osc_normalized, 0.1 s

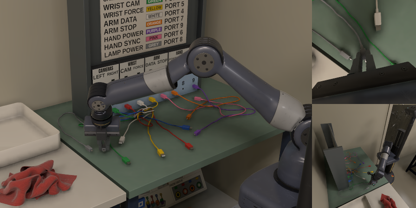R 575 369 26, 27 -22 -94, -62 -79 1, 12. Base. Camera -600 1120 795, 71 -58 -40, -63 -78 2

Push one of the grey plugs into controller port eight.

[-0.042, 0.011, -0.015, 0.000, -0.001, -0.130, 1.00, 0.000, 0.000, 0.000]
